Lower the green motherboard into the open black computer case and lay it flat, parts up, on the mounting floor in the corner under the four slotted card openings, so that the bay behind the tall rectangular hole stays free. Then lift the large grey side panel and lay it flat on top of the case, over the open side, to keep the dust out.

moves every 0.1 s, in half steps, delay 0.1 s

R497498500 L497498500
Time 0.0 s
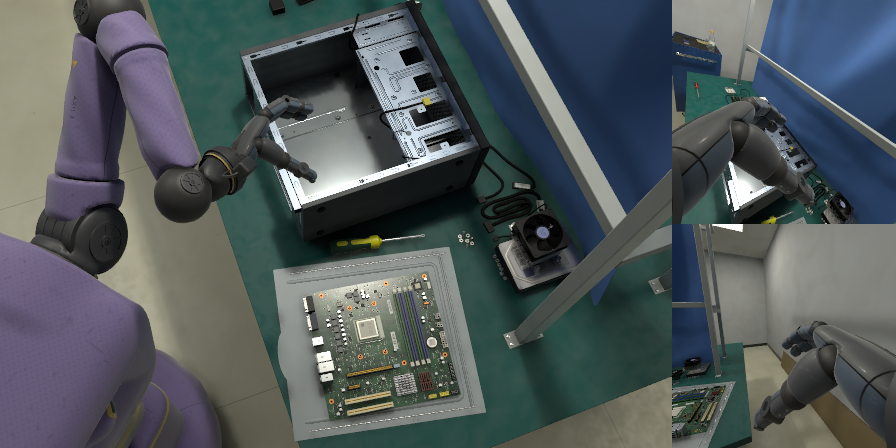C566 R469770241551562560586460468083t517489604i526592607m507592607e393815195 L498733384587548512513500401083t517511604i526408607m507408607e430713421

E493510
E475535
E454564
E441583
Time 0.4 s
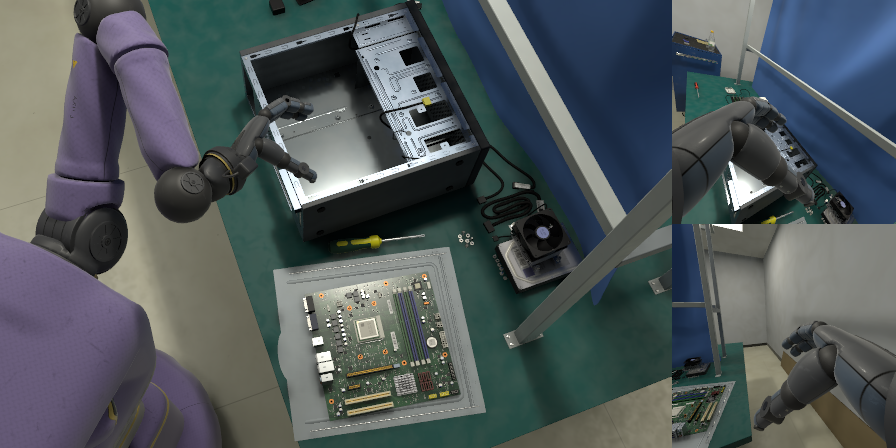C566 R469770241551562560586460468083t517489604i526592607m507592607e393815195 L498733384587548512513500401083t517511604i526408607m507408607e430713421

E444580
E461555
hold
hold
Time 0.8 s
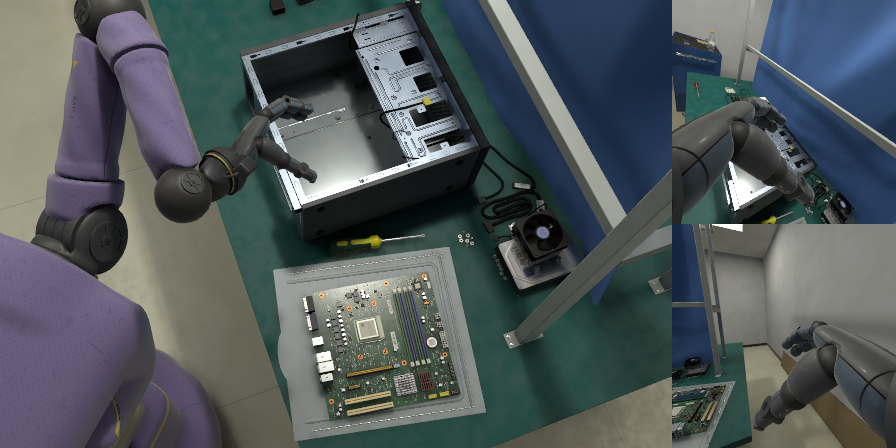C566 R469770241551562560586460468083t517489604i526592607m507592607e393815195 L498733384587548512513500401083t517511604i526408607m507408607e430713421

hold
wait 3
R498498499
R498508499e488488468 L500506500e493494489
R500524500e480482436 L505524498e490502481
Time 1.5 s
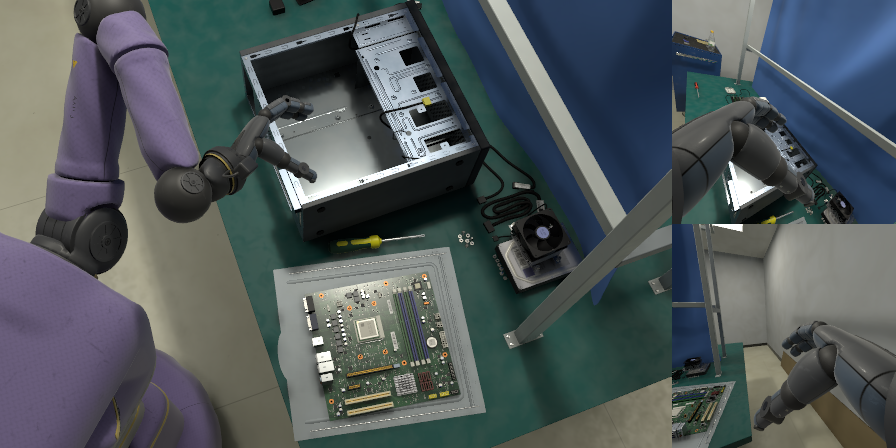C566 R469770241551561561586460468083t517489604i526592607m507592607e391814192 L498734385587548512513500401083t517511604i526408607m507408607e429712420

R501540498e481490434 L512542491501500503500e506522483
R501546498e484500443 L519556490502500505500e524534485
R503546499e486492444 L520558492502500505500e528536487
R505544498501498503500e497506461 L513548492502500505500e523538489
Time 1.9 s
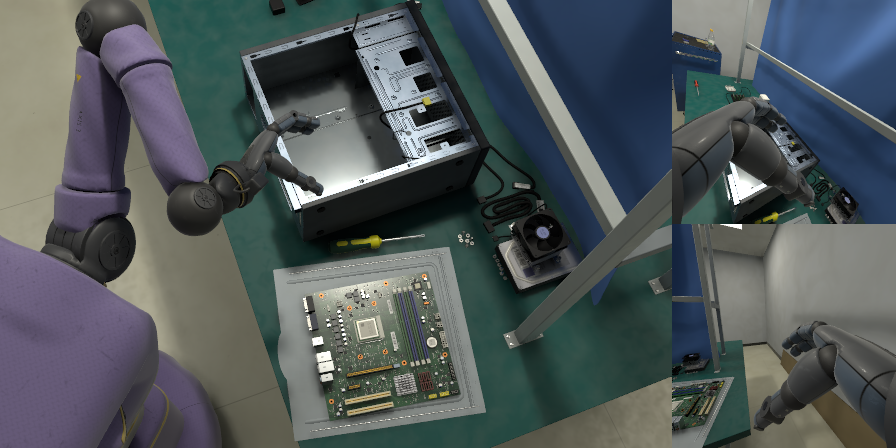C566 R470780240550562560586461468083t517489604i526592607m507592607e387812179 L502745383585551512513502401083t517511604i526408607m507408607e432719417

R503532497e512522483 L508530494e516536491
Re512516496 L503510499
R497498501
hold
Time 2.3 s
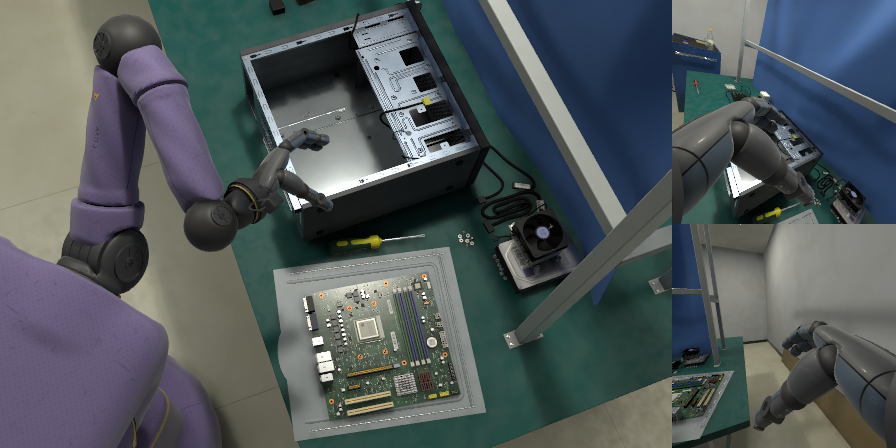C566 R471785240549562561587462468083t517489604i526592607m507592607e389815176 L504751382584552513513503401083t517511604i526408607m507408607e434724416

hold
hold
hold
L497502501499500502500
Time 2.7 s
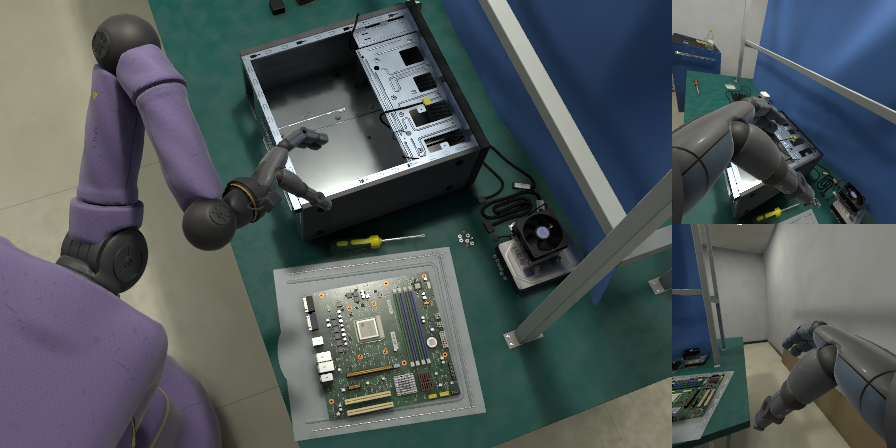C566 R471786240549562561587462468083t517489604i526592607m507592607e389815176 L504751382584552513513503401083t517511604i526408607m507408607e434724416

L498506499497500503500
L500514500492502506500e504502501
L501522498488502511500e503504503
L499528497485502514500e505508504
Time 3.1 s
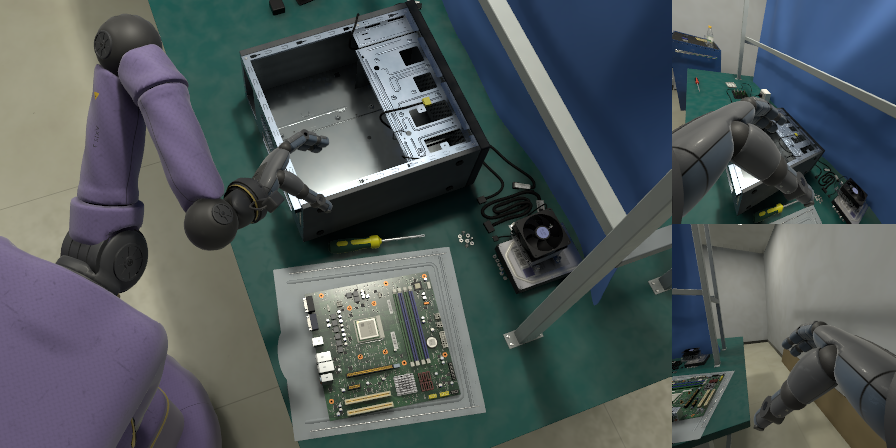C566 R471786240549562561587462469083t517489604i526592607m507592607e389815177 L504754382582557509512498401083t517511604i526408607m507408607e434724417

L500536494479504516500e506512506
L499540491475504517500e507514509
L498546487472504520500e509514510
L496550482469504523500e509516510
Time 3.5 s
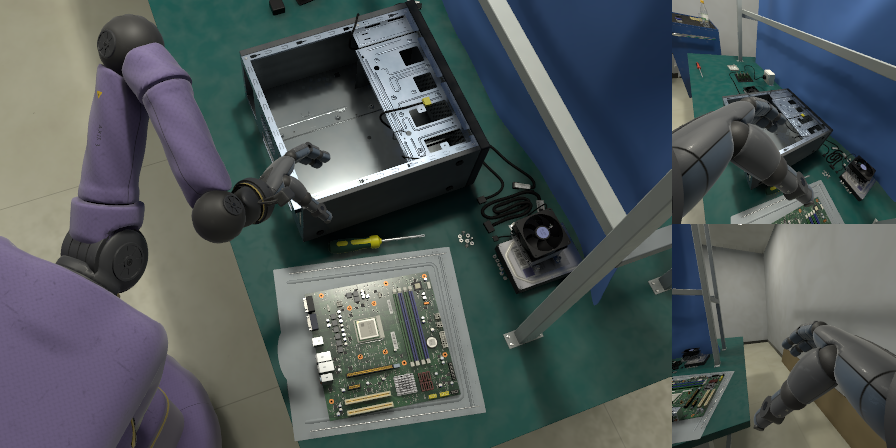C566 R471786240549562561587462469083t517489604i526592607m507592607e389815177 L504763380575566498511484402083t517511604i526408607m507408607e435728419

L494554476463504525500e511522512
L492554469458504528500e512524513
L489554460452504528500e512526513
L485550452448504528500e512528513
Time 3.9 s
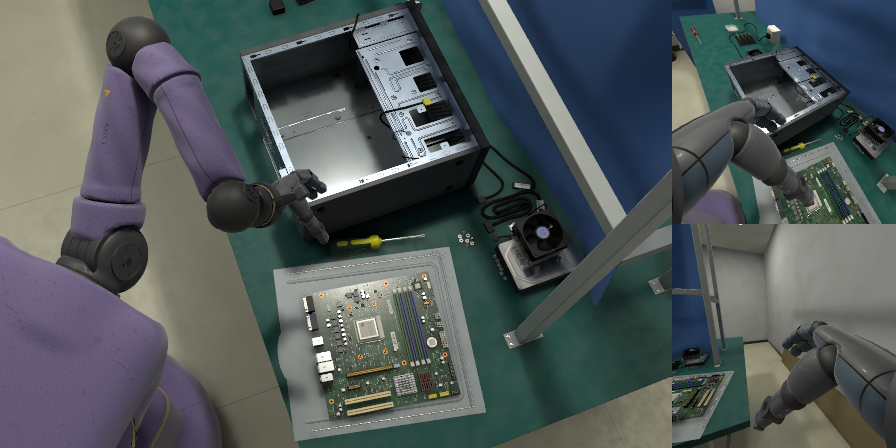C566 R471786240549562561587462469083t517489604i526592607m507592607e389815177 L503775373560576475514459410083t517511604i526408607m507408607e437733422

L483544445445502529500e514530514
L484536437441500530500e517532512
L484526431437498528500e519536513
L486512427432494529500e519538513
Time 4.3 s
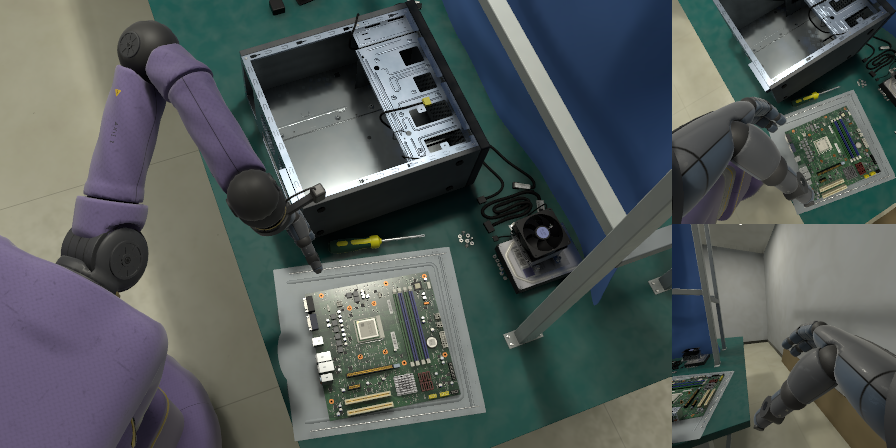C566 R471786240549562561587462468083t517489604i526592607m507592607e389815176 L499785359544569442527429435083t517511604i526408607m507408607e439740425

L490500426430492530500e521540512
L498488429430488530500e522540510
L505476432429484532500e524542509
L514466437428480534500e525544507
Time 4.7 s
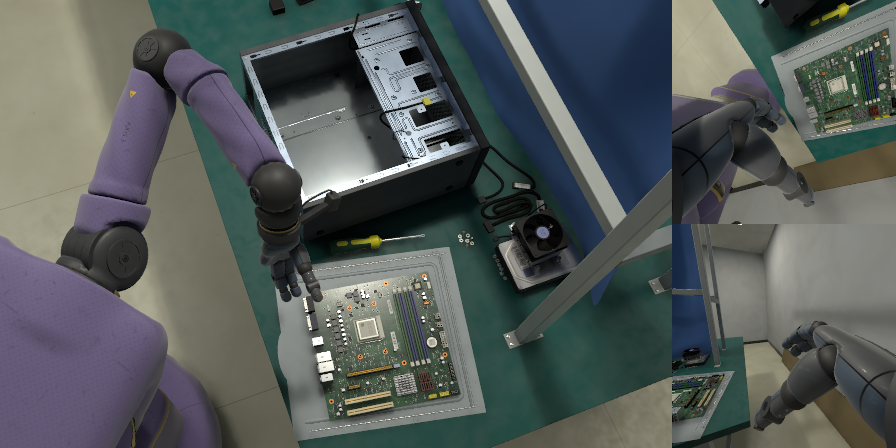C566 R471786240549562561587462469083t517489604i526592607m507592607e389815177 L498783342537540416549415481083t517511604i526408607m507408607e443749428

L526458445428476536500e527544503
L539456455429470538500e530544500
L552458468433466540500
L561462479438464542500
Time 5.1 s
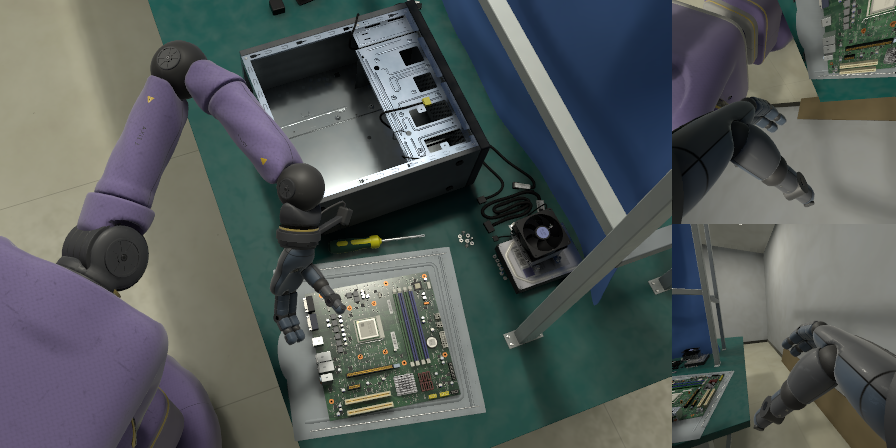C566 R471786240549562561587462468083t517489604i526592607m507592607e389815177 L506774330549505413569437536083t517511604i526408607m507408607e449758428

L572472489442462545500
L579488498447460549500
L585506505452458553500
L586524509459458555500
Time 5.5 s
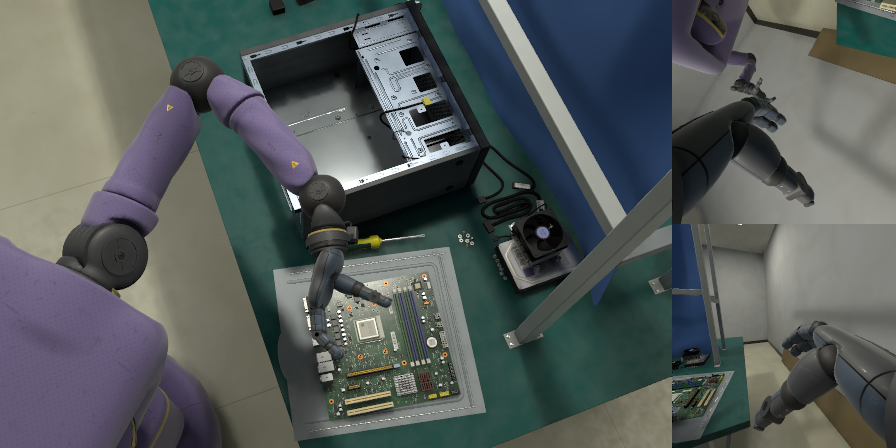C566 R471786240549562561587462469083t517489604i526592607m507592607e389815177 L524769329574494433566487574083t517511604i526408607m507408607e455766427

L583542512464458559500
L576560512469458563500
L566576511477462564500
L554594509483464566500
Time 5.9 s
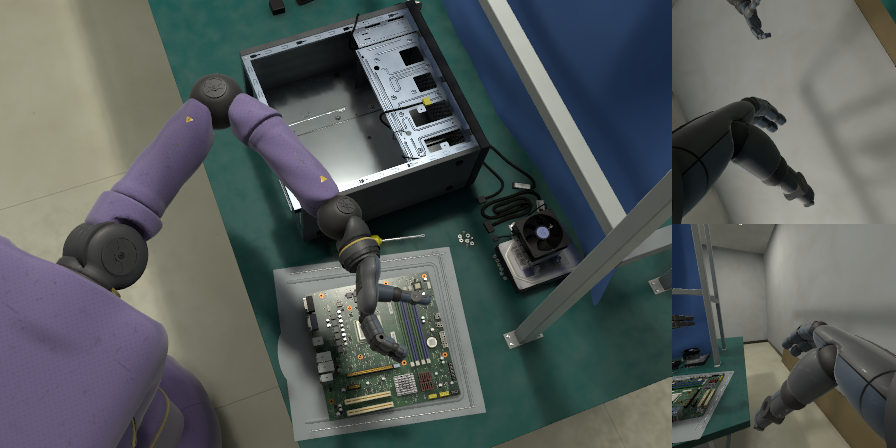C566 R471786240549562561587462469083t517489604i526592607m507592607e389815177 L544784332589525461529536589083t517511604i526408607m507408607e462774423

L539602503488468564500
L524606498492472563500e531522477
L512602496499474561500e533526473
L500606494503478563500e533524472
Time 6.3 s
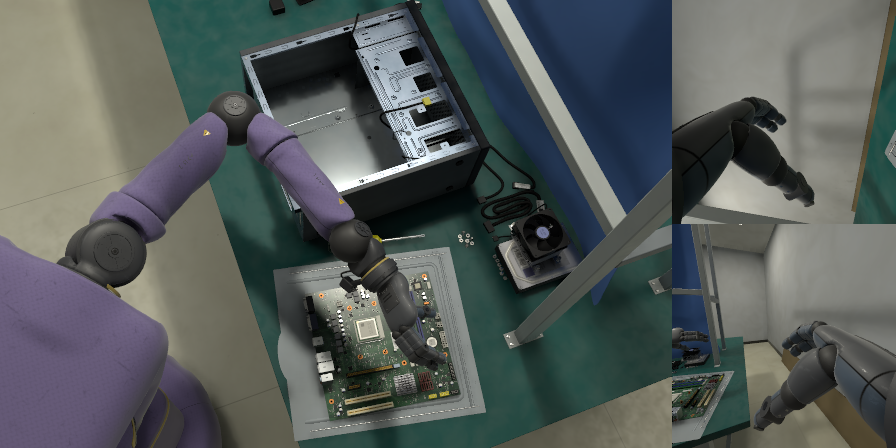C566 R471786240549562561587462469083t517489604i526592607m507592607e389815177 L551805332578558475494546589083t517511604i526408607m507408607e469780419

L494588494506484555500
L489570494509490548500
L484554492512494543500
L482542491513498536500
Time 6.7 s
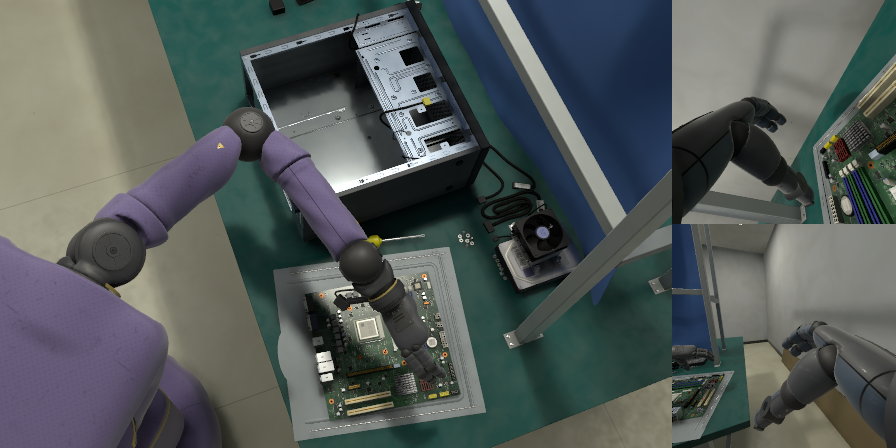C566 R471786240549562561587462468083t517489604i526592607m507592607e389815177 L549825331550586487468533589083t517511604i526408607m507408607e474782414

L481530489512502532500e526500475
L481522489513504530500e526496475
L479512488510508527500e523496476
L476508489508510524500e521498478
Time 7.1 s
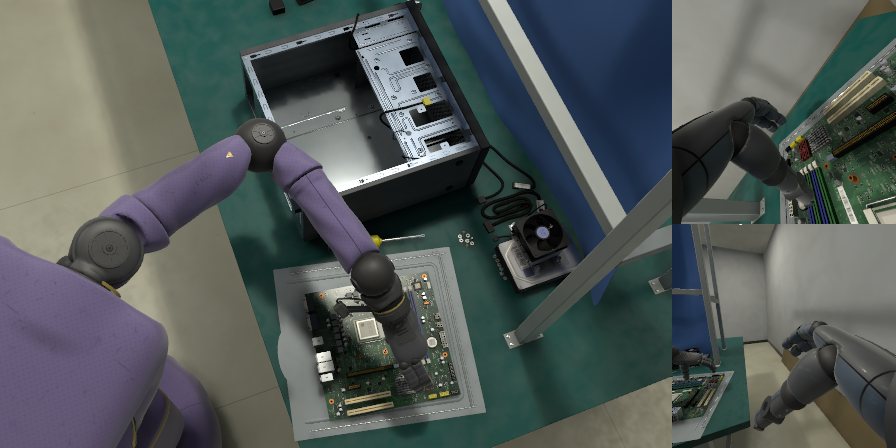C566 R471786240549562561587462468083t517489604i526592607m507592607e389815177 L544832329525597495464514592083t517511604i526408607m507408607e479782409

L476502489507510522500e517496481
L477500488506510519500e517498481
L481496489505510517500e515498482
L482496491505510515500e514496484
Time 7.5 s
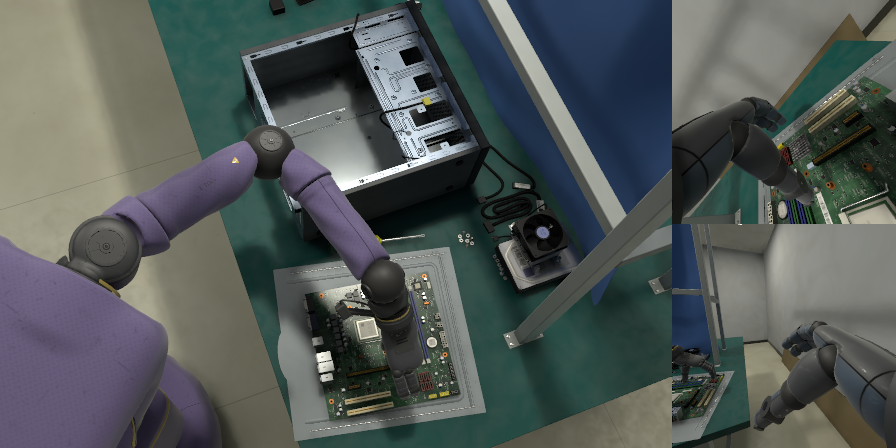C566 R471786240549562561587462469083t517489604i526592607m507592607e389815177 L540833327512599498470505595083t517511604i526408607m507408607e482781406

L481494493504510514500e511496487
L483494494502508511500e511498487
L487494493501506509500e508498488
L491494495500504506500
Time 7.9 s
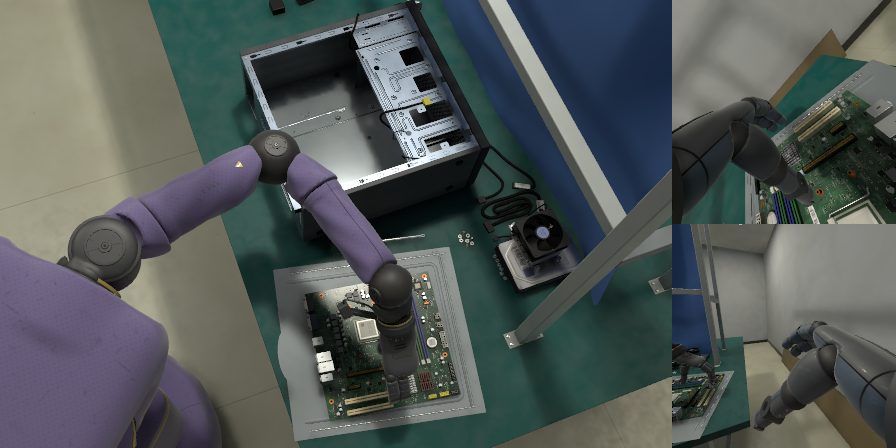C566 R471786240549562561587462468083t517489604i526592607m507592607e389815177 L536833326502600501476500597083t517511604i526408607m507408607e484780404

L492494497
L496496499500502500500
hold
L497498501500500500500
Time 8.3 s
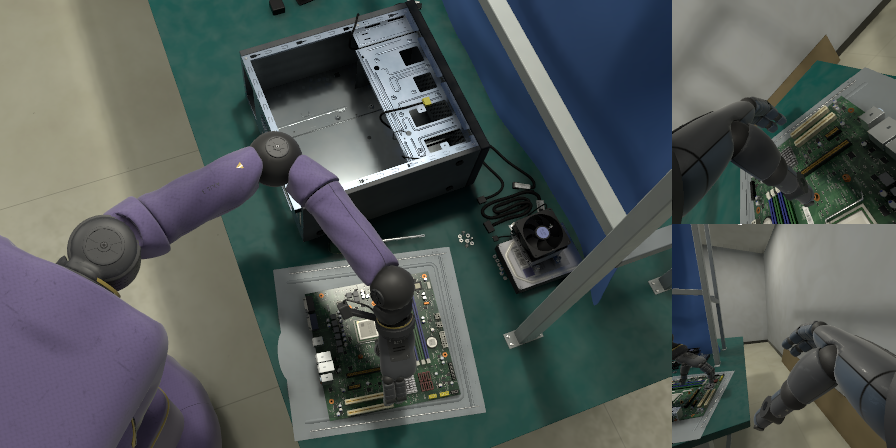C566 R471786240549562561587462469083t517489604i526592607m507592607e389815177 L535832325500600501478500598083t517511604i526408607m507408607e484780403

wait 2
L498496499
hold
L496494499
L496492499
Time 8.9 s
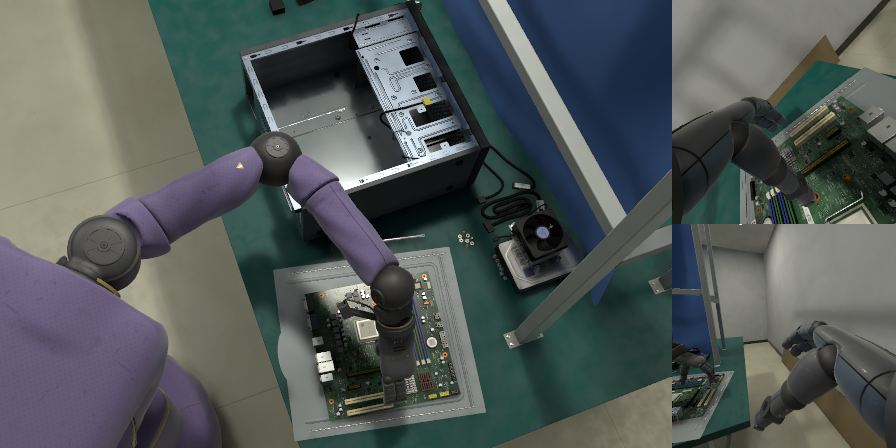C566 R471786240549562561587462469083t517489604i526592607m507592607e389815177 L535832325500600501478499598083t517511604i526408607m507408607e484780403

hold
hold
hold
L497508497
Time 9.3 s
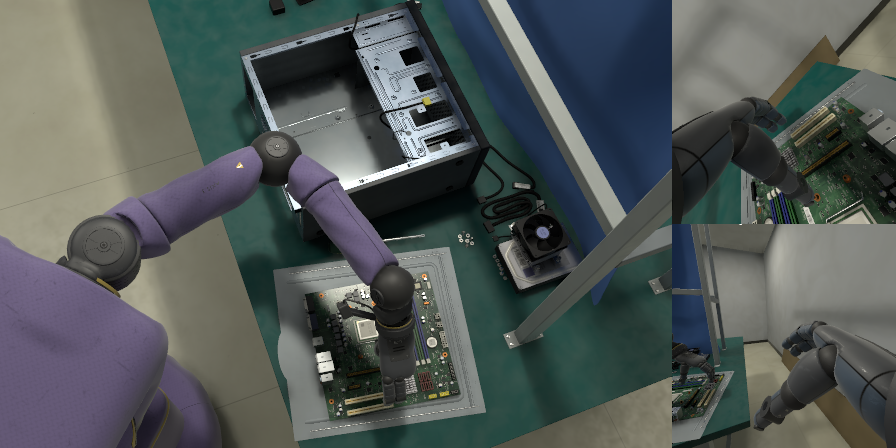C566 R471786240549562561587462469083t517489604i526592607m507592607e389815177 L535832325500600500478500598083t517511604i526408607m507408607e484780403

L497518490
L495530483
L493538483
L496534488498500499500
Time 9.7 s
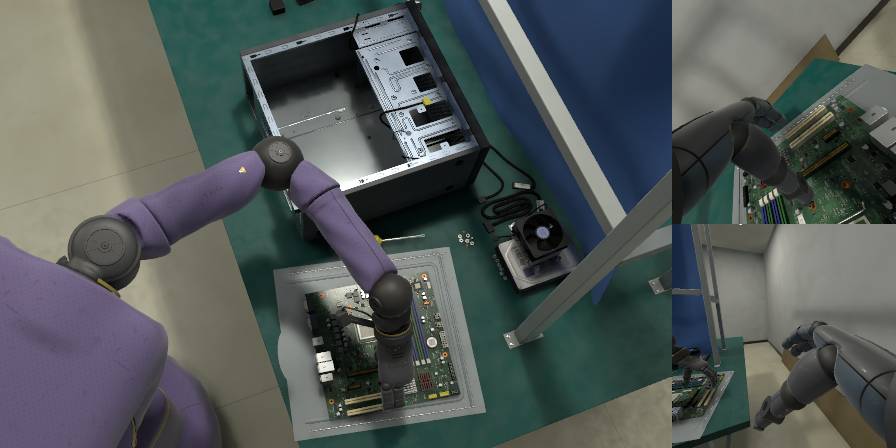C566 R471786240549562561587462469083t517489604i526592607m507592607e389815177 L534838322500600500478499598083t517511604i526408607m507408607e485782401

L496526492
L497522497
L498518499
L498514499
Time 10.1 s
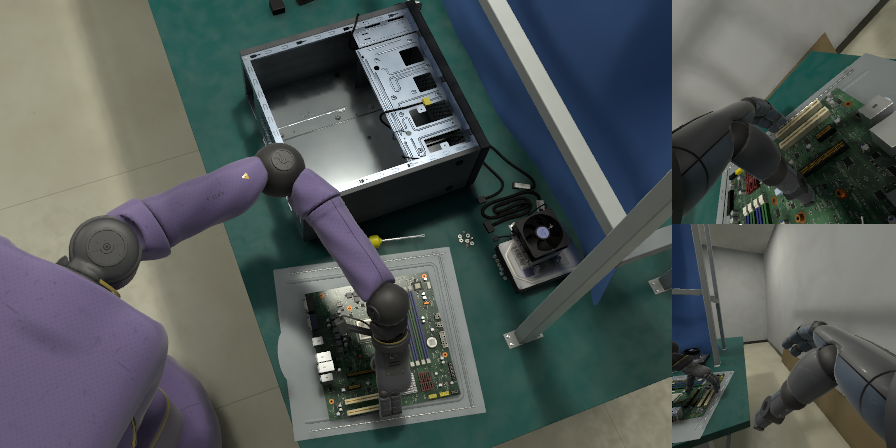C566 R471786240549562561587462469083t517489604i526592607m507592607e389815177 L534844321500600500478500597083t517511604i526408607m507408607e486785400

L498508499
L497502501
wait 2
L497502501
L497504501
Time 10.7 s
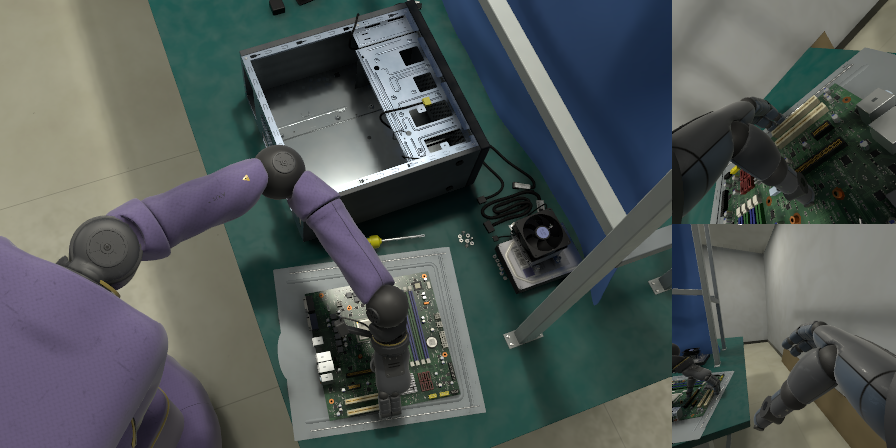C566 R471786240549562561587462469083t517489604i526592607m507592607e389815177 L534845321500600500478500597083t517511604i526408607m507408607e486785400

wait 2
L497498501t500495502i500505500m500505500
L497494501
Li500505500m500505500
L498496499i500505500m500505500
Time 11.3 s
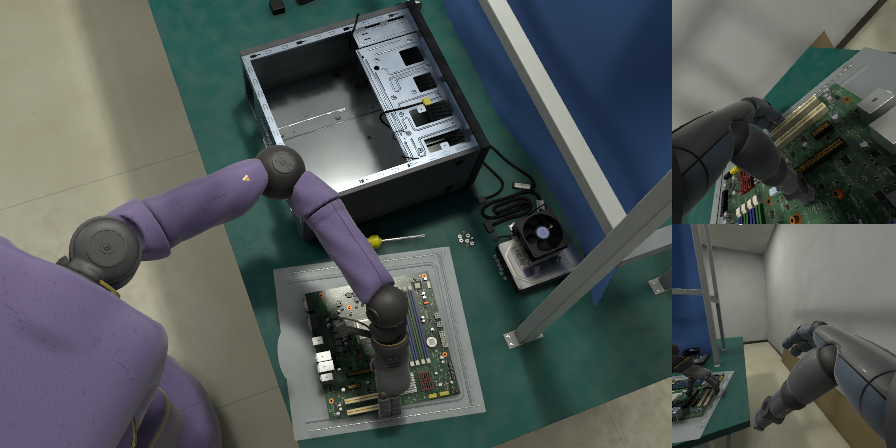C566 R471786240549562561587462469083t517489604i526592607m507592607e389815177 L534845321500600500478500597082t517510605i526412607m507412607e486785400

Lt500493501i500505500m500505500
Li500500501m500499500
Lt500493500i500499500m500499500
Lt500494500
Lt500493501
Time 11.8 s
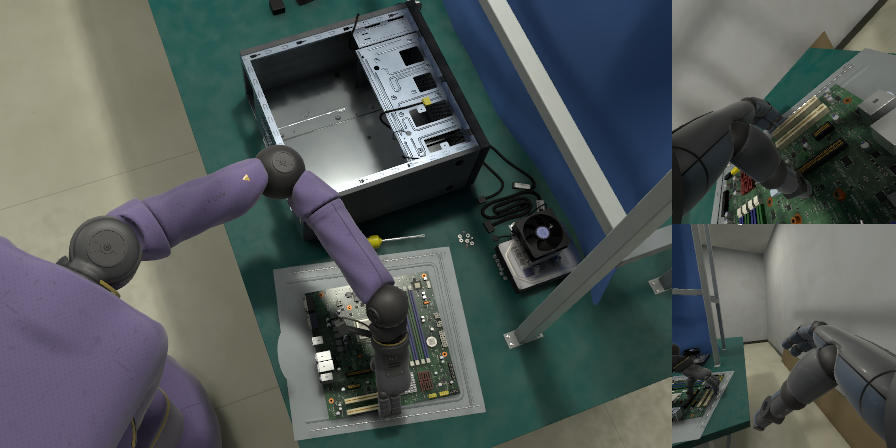C566 R471786240549562561587462469083t517489604i526592607m507592607e389815177 L534845321500600500478500597076t517504605i526413607m507413607e486785400

Lt500492501
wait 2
Lt500492501i500506501m500503501
Lt501477500i500517501m500510501
Lt502462496i500528499m500515501
Lt503458494i500530497m500516500
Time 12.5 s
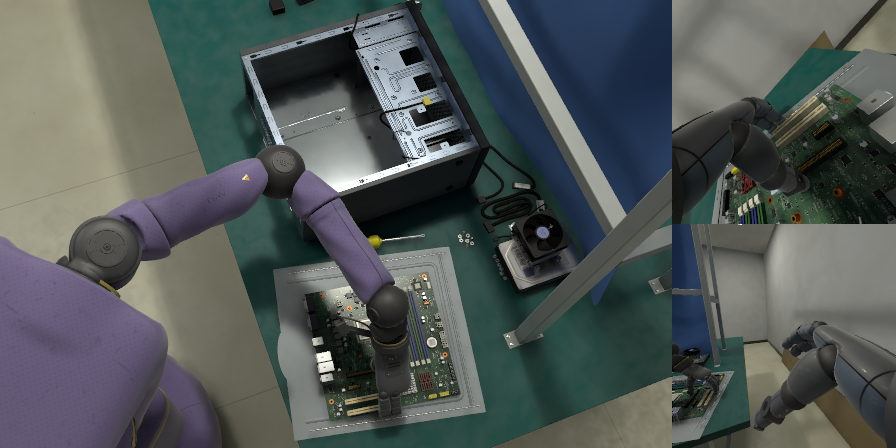C566 R471786240549562561587462468083t517489604i526592607m507592607e389815177 L534845321500600500478500597069t516500606i526415607m507415607e486785400

L497498501t503459493m500516500
L497492501t503459493
L496484499
L492466497m500517500
L488450498e501478504
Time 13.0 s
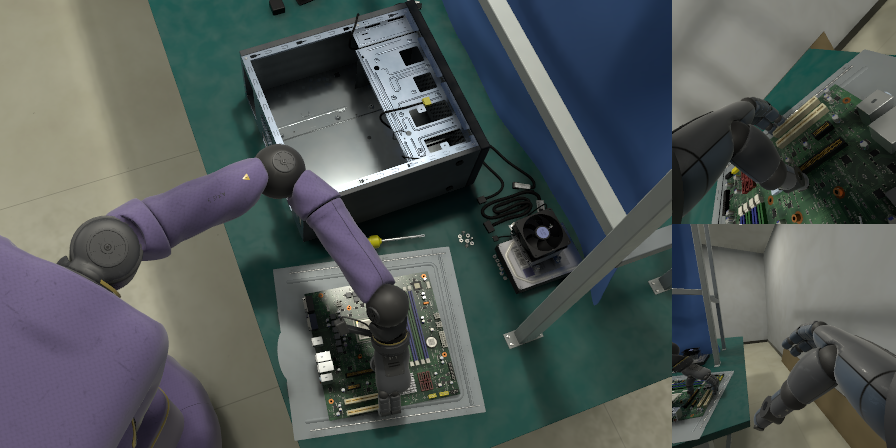C566 R471786240549562561587462469083t517489604i526592607m507592607e389815177 L534843321500600500478500598069t517499606i526415607m507415607e485784401

L484448498500500500500
L480452497
L486468497
L494484498
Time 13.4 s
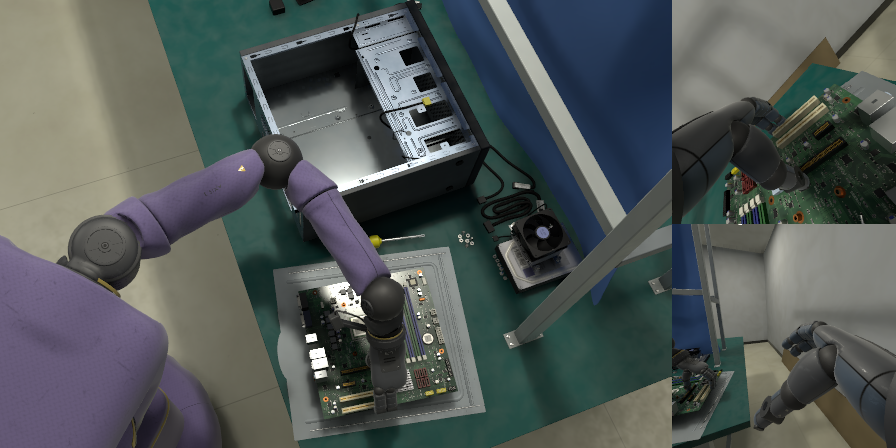C566 R471786240549562561587462469083t517489604i526592607m507592607e388815177 L531834321500600498478502598069t517499606i526415607m507415607e484781403

hold
hold
L498494499504500501500
E500498
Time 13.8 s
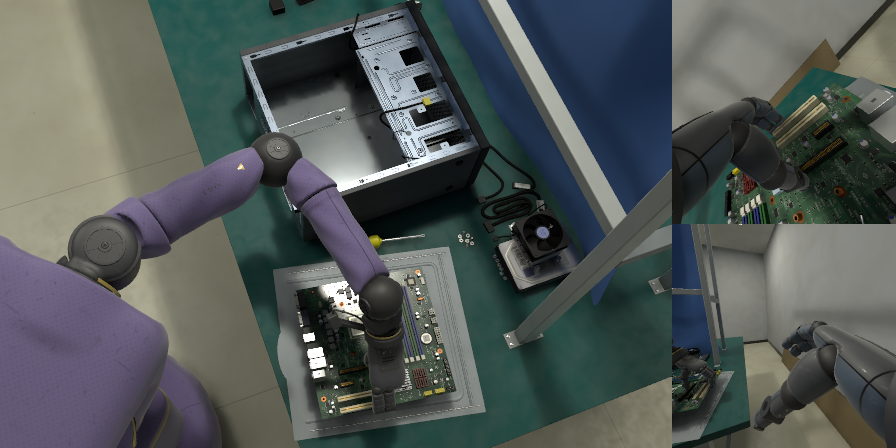C566 R471786240549562561587462469083t517489604i526592607m507592607e388815177 L531834320499600498478501598069t517499606i526415607m507415607e484781403

L498492499506500500500 E500485
E500465
E500453
E500460
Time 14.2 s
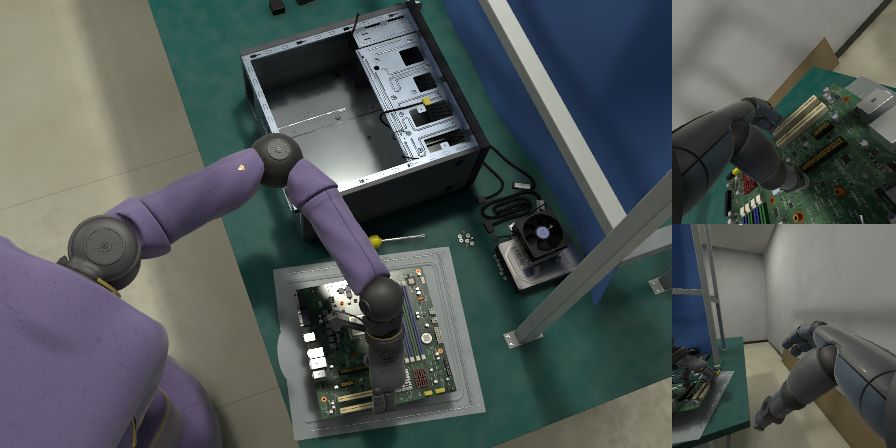C566 R471786240549562561587462469083t517489604i526592607m507592607e388815177 L531834320500600500478500598069t517499606i526415607m507415607e485780403

hold
Lt501459493
hold
hold
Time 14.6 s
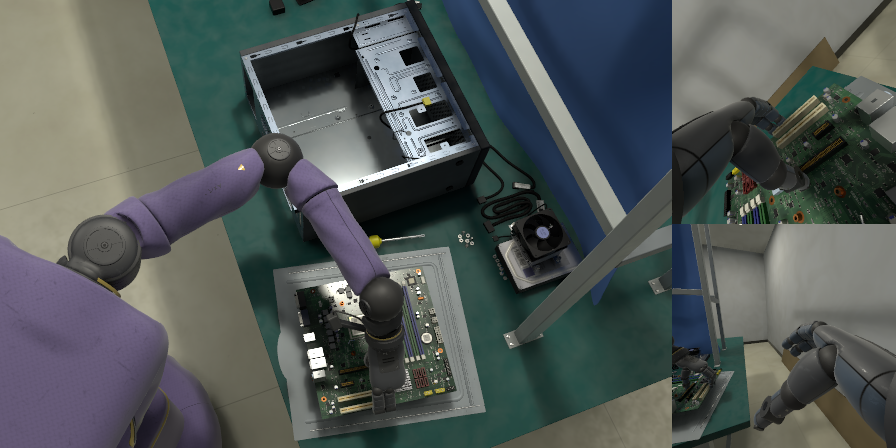C566 R471786240549562561587462469083t517489604i526592607m507592607e388815177 L531834320500600500478500598069t517499606i526415607m507415607e485780403

hold
hold
L495472509
L494446517504498499500
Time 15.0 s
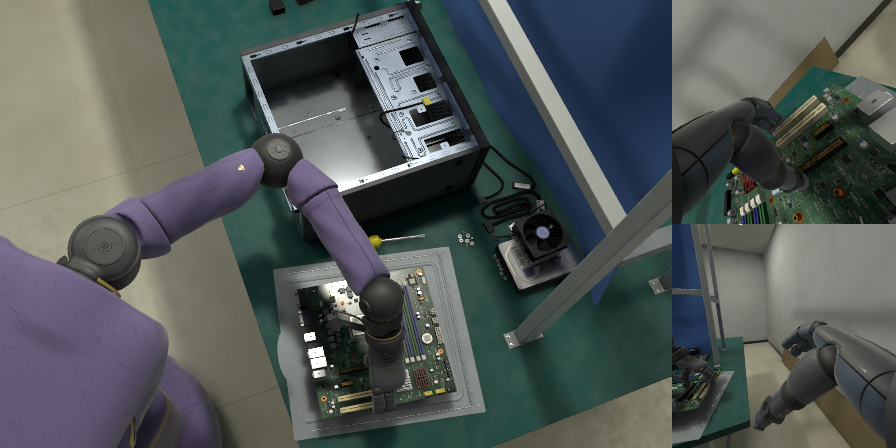C566 R471786240549562561587462469083t517489604i526592607m507592607e388815177 L531834321499600500478500598069t517499606i526415607m507415607e484780403

L494418528507494498500
L492402533507494498500
L491392537506494500500
L490394539506494500500
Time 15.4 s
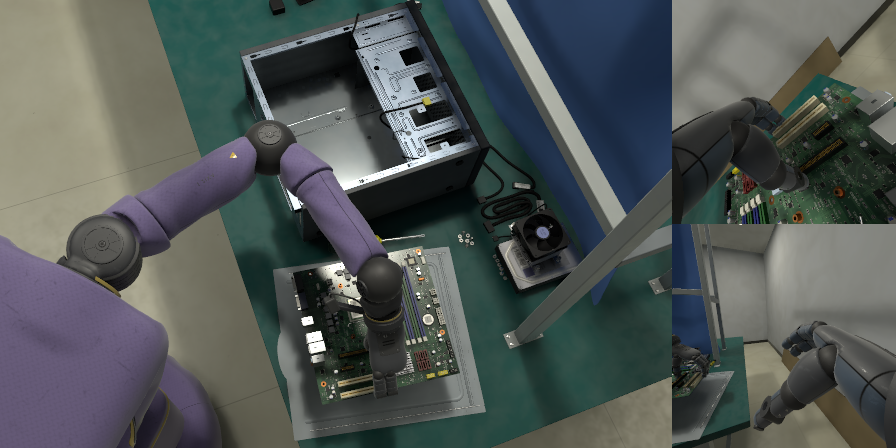C566 R471786240549562561587462469083t517489604i526592607m507592607e388815177 L529814328501600502474498597069t516499606i526415607m507415607e480774409

L486402550507494498500
L479412565506494500500
L473436582506492502500
L468458595503492503500
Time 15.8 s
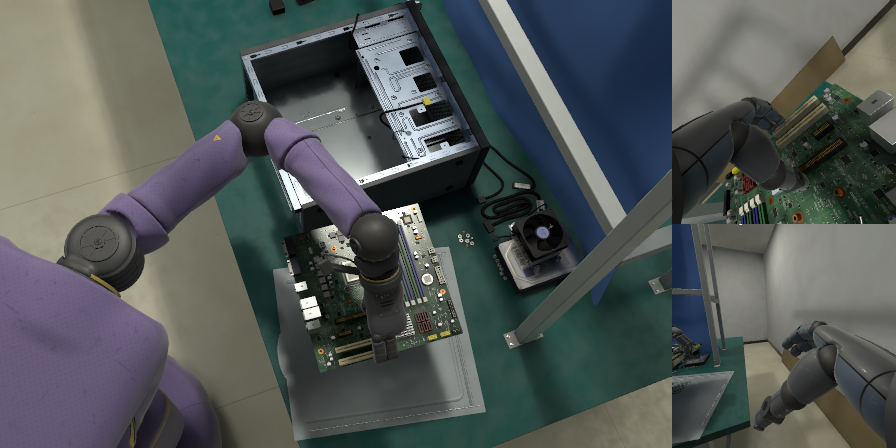C566 R471786240549562561587462469083t517489604i526592607m507592607e388815177 L526796343501600505469496595069t516499606i526415607m507415607e473770416

L465476598503494503500
L464484600503494503500
L462490601502494505500
L463490599501494504500e432504535
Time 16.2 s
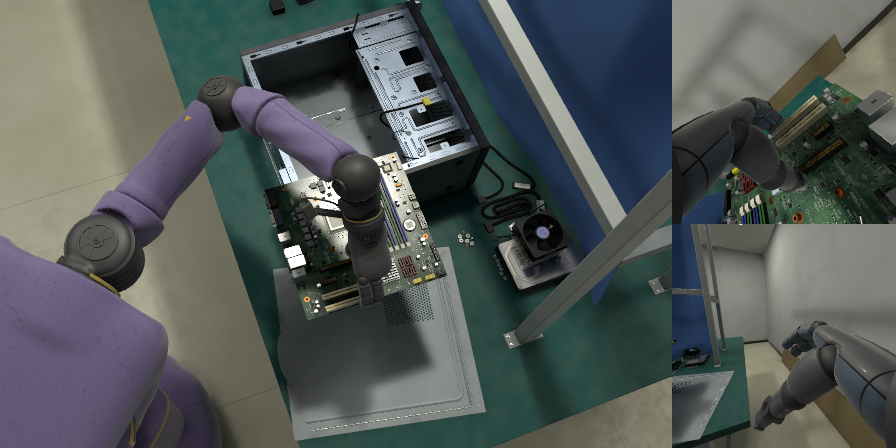C566 R471786240549562561587462469083t517489604i526592607m507592607e388815177 L520794362499600504465496594069t516499606i526415607m507415607e456770427

L464490589e439510527
L467492580503498503500
L470492572
L470494568503500503500
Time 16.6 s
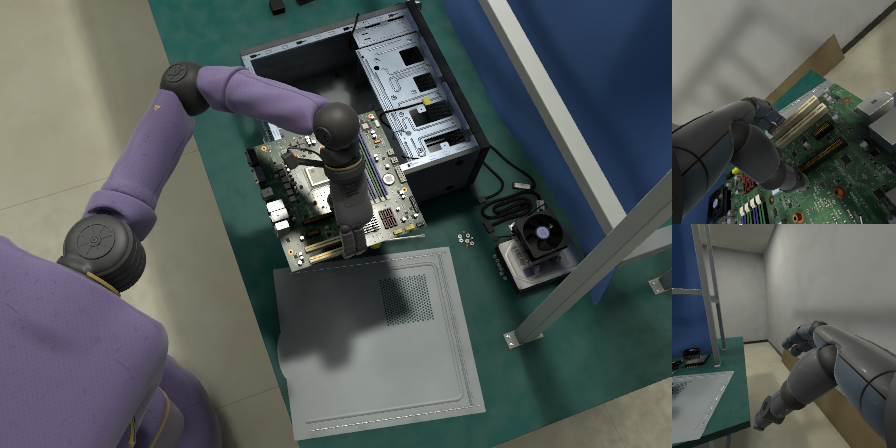C566 R471786240549562561587462469083t517489604i526592607m507592607e389815177 L513793381498600503463496593069t516499606i526415607m507415607e443771432

L474494555503500503500
L480492538
L490492518
hold
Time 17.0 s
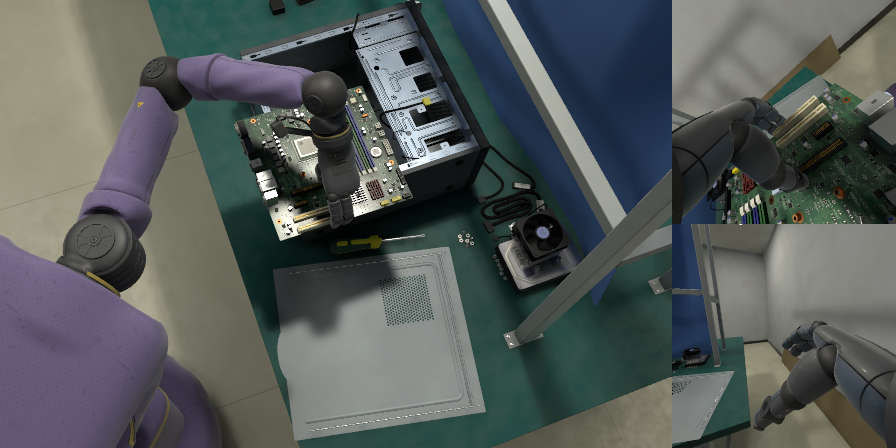C566 R471786240549562561587462469083t517489604i526592607m507592607e389815177 L508793392497600503463496593069t516499606i526415607m507415607e437772433

hold
hold
L496494499
hold
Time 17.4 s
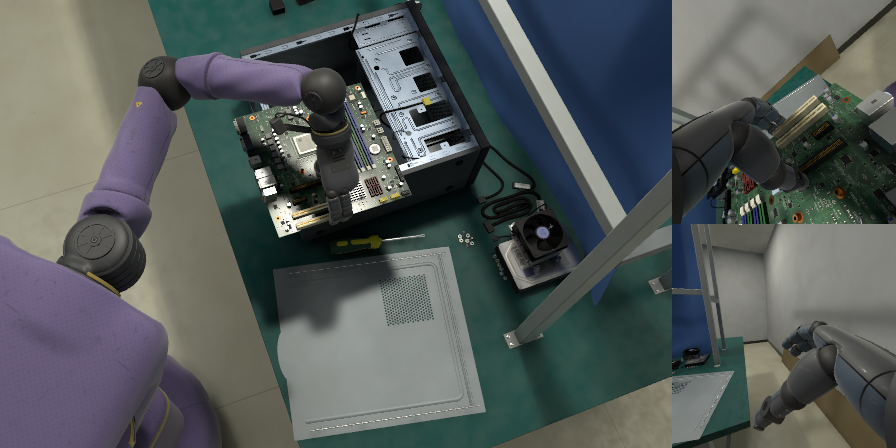C566 R471786240549562561587462469083t517489604i526592607m507592607e389815177 L508793392497600503463496593069t516499606i526415607m507415607e437772433

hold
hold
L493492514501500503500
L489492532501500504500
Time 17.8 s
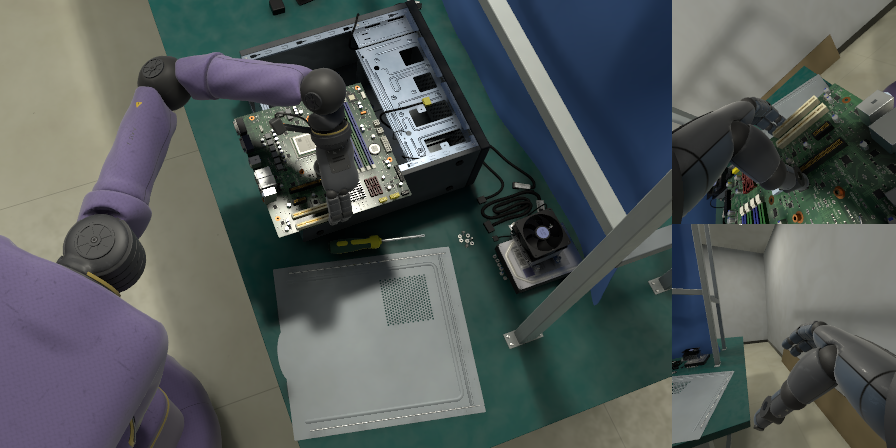C566 R471786240549562561587462469083t517489604i526592607m507592607e389815177 L508793392496600503463496593069t516499606i526415607m507415607e437772433

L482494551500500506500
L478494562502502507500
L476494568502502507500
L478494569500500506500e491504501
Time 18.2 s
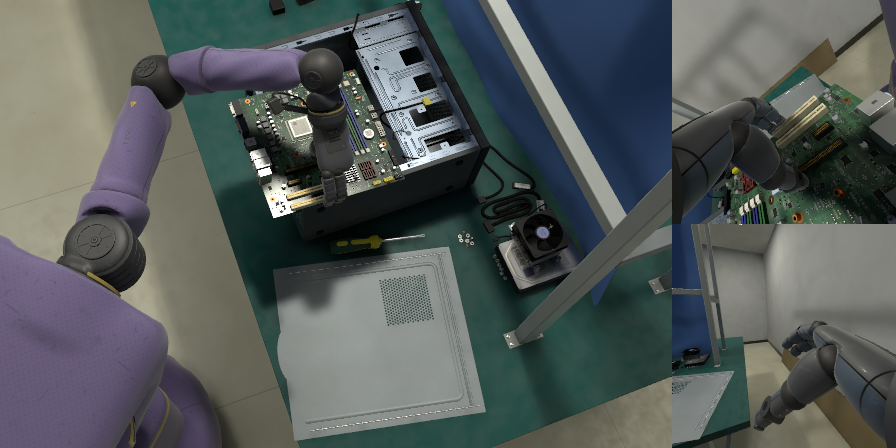C566 R471786240549562561587462469083t517489604i526592607m507592607e389815177 L505793405492600501464496593069t516499606i526415607m507415607e433772434

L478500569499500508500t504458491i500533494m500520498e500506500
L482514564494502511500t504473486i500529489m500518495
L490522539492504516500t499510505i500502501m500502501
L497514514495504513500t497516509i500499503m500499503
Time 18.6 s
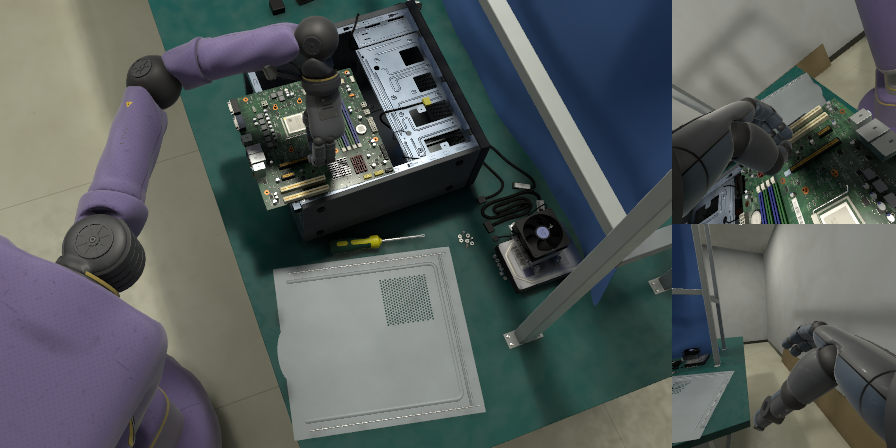C566 R471786240549562561587462469083t517489604i526592607m507592607e389815177 L501795419486599497464497593000t519453596i526447603m507447603e434772433

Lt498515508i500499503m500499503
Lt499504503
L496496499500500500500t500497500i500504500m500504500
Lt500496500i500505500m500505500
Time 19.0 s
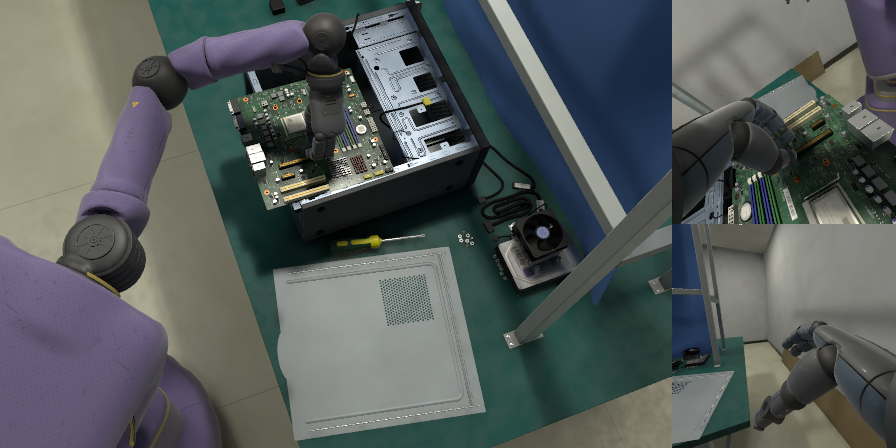C566 R471786240549562561587462469083t517489604i526592607m507592607e389815177 L501796419481598496466497594008t517468606i526445606m507445606e435772433

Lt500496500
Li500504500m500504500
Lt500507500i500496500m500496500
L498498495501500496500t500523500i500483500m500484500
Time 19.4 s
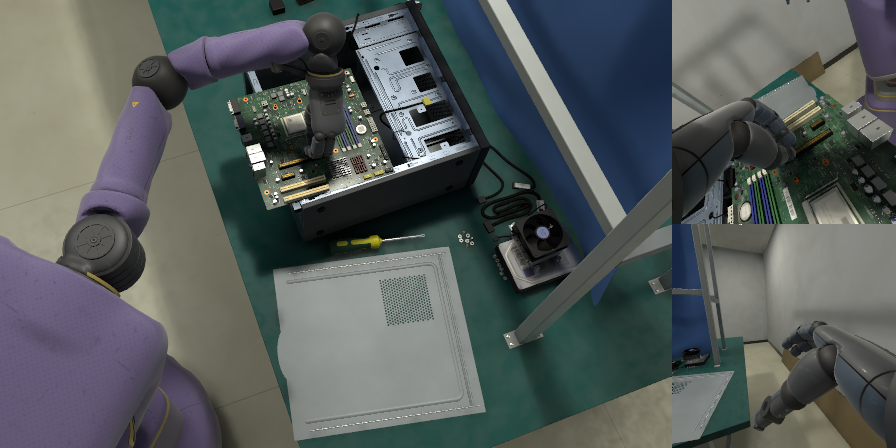C566 R471786240549562561587462469083t517489604i526592607m507592607e389815177 L501796419481598496466497594001t517465606i526449606m507449606e435772433

L500498489500500494500t500534500i500472500m500471500
L500498483501500492500t500537499i500465500m500470501
L501498479501500490500i500474500m500475500
L499500478502498488500t500516497m500485499
